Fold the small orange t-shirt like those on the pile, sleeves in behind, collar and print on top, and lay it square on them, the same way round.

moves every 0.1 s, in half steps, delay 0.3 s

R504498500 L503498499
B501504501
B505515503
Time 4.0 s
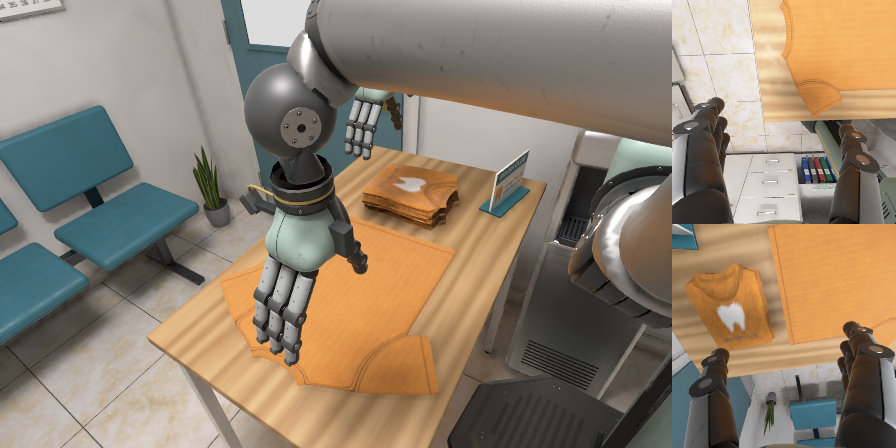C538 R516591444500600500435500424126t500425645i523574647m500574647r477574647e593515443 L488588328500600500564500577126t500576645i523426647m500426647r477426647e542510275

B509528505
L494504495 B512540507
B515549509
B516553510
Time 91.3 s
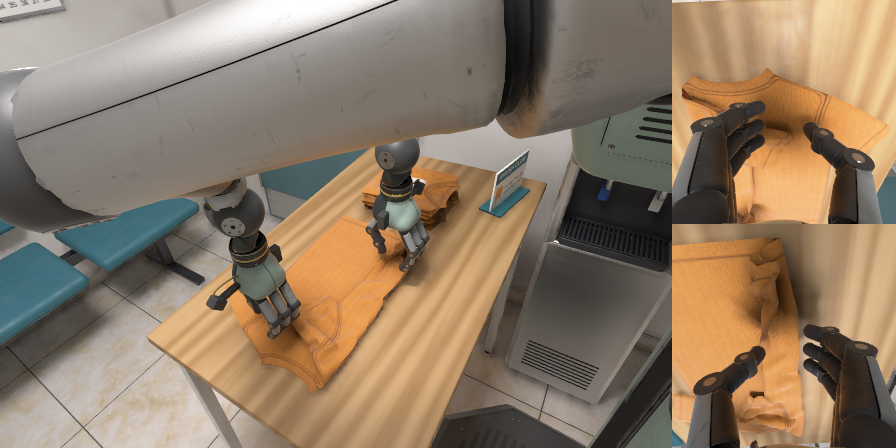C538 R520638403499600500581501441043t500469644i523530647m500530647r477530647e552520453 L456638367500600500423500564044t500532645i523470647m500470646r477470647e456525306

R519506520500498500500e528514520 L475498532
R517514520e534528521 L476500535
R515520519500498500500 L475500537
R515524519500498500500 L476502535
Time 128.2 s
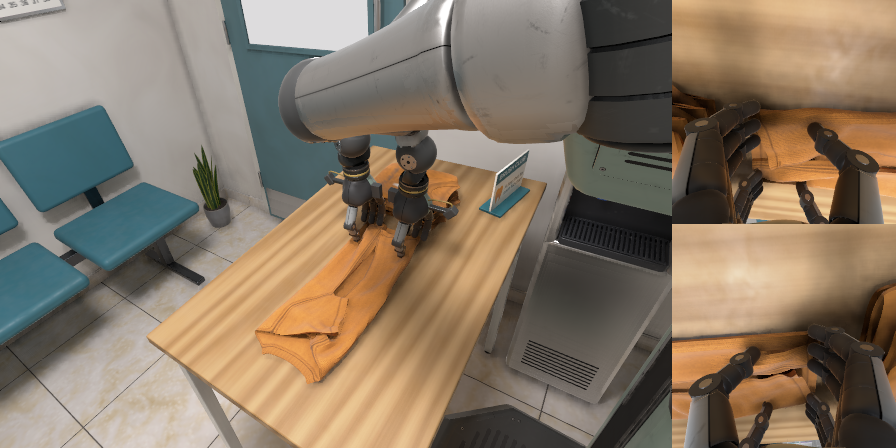C538 R505647438507600500556496583054t500463645i523535646m500535646r477535646e552524453 L528647421497600507444504417054t500537645i523465647m500465647r477465647e493542363

hold
hold
R501502498 L499500497
R501504498 L499504497
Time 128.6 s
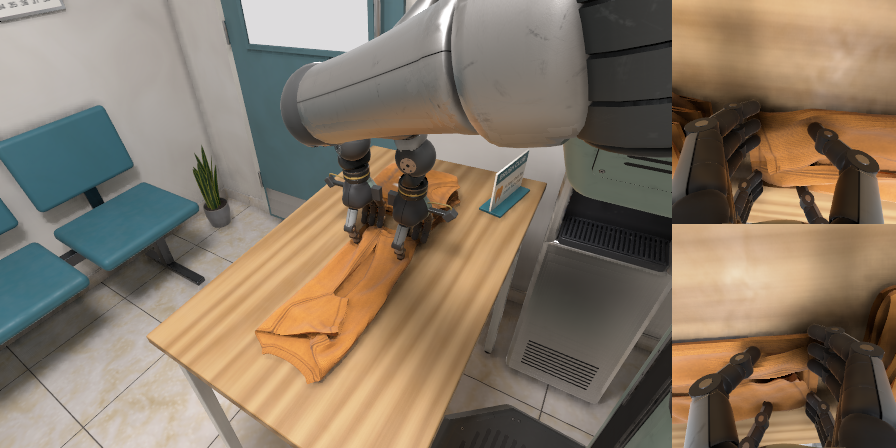C538 R505649438507600500556496583054t500463645i523535646m500535646r477535646e553527454 L528649421497600506444504417054t500537645i523465647m500465647r477465647e493543363

R503506499
R503506499 L501504498
R501506498 Lm500499500
hold
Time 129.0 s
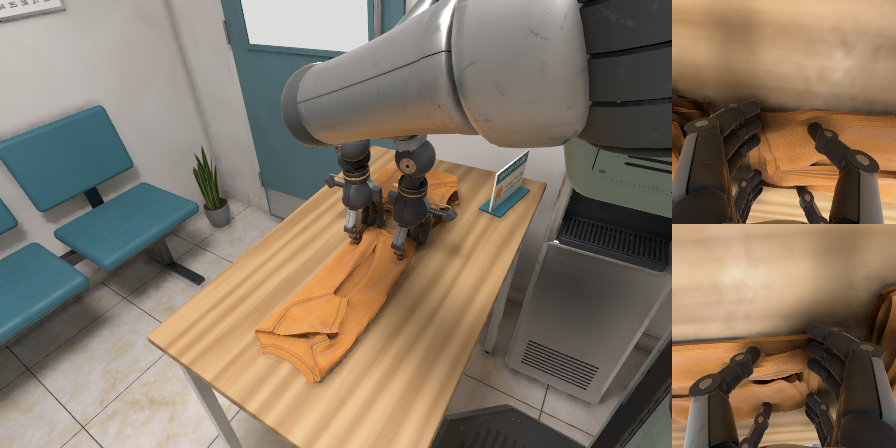C538 R505649438507600500556496583054t500463645i523535646m500535646r477535646e553527454 L528649421497600506444504417054t500537645i523465647m500465647r477465647e493543363

R503506499
Rt500499501 Lt500500501
Rr500501501
Rm500501501
hold
L499506497m500499500
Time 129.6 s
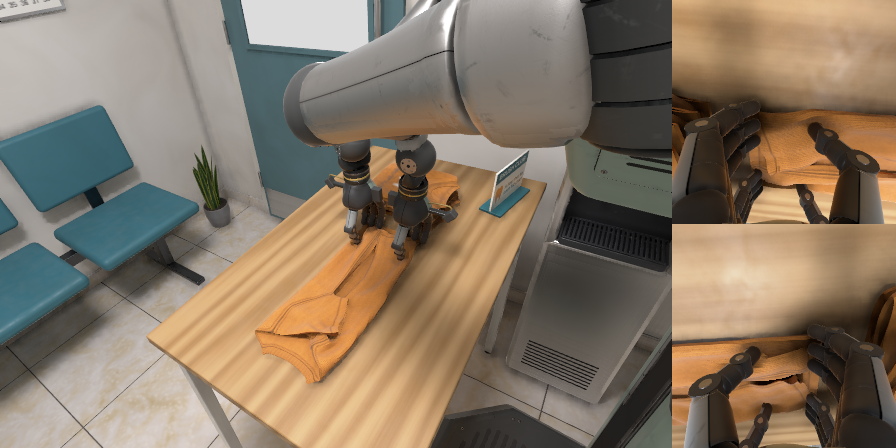C538 R505650438507600500555496583054t500463645i523535646m500535646r477535647e553528453 L528649421497600506444503417055t500537645i523465647m500465647r477465647e494543364

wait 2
Lt500501500
Rt500501500i500499500m500499500r500498499 Lt500499500i500502500m500501500r500501500
R502506496t500505500i500495500m500495500r500495500 L500506496t500495500i500505500m500505500r500505500
R501506494r500495500 L498504495
R499506493t500505500i500495500r500495500 L496504494t500495500i500505500m500505500r500505500
R499506493t500505500i500495500m500495500r500495500 L497506492t500495500i500505500m500505500r500505500
R499506493t500505500i500495500r500495500 L497506492t500495500i500505500m500505500r500505500
R499506493t500505500i500495500m500495500r500495500 L496504494t500495500i500505500m500505500r500505500
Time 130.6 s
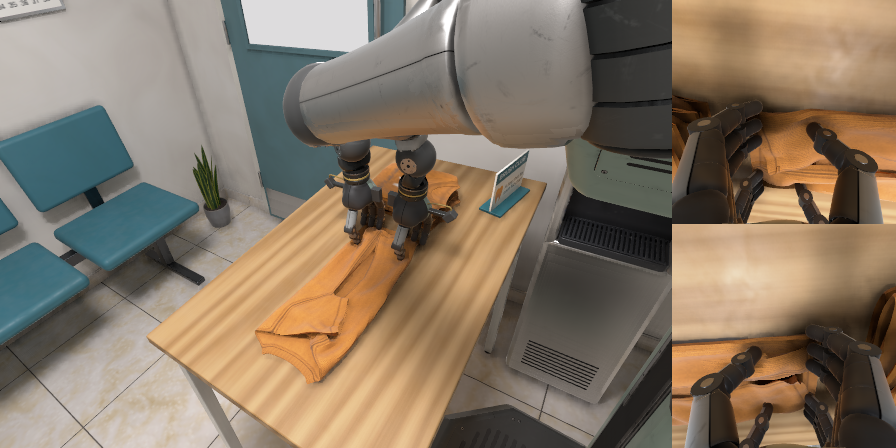C538 R505649437507600500555496583051t500465645i523532646m500534646r477532647e553528453 L528649421496600506444503417050t500535645i523468647m500467647r477468647e493543363

R499506493t500505500i500495500r500495500 L496504494t500496500i500505500m500505500r500505500
R499506493t500505500i500495500m500495500r500495500 L496506494t500496500i500505500m500505500r500505500
R499506493t500505500i500496500r500495500 L496506494t500496500i500505500m500505500r500505500
R499508493t500505500i500495500m500496500r500495500 L497504492t500496501i500505500m500505500r500505500
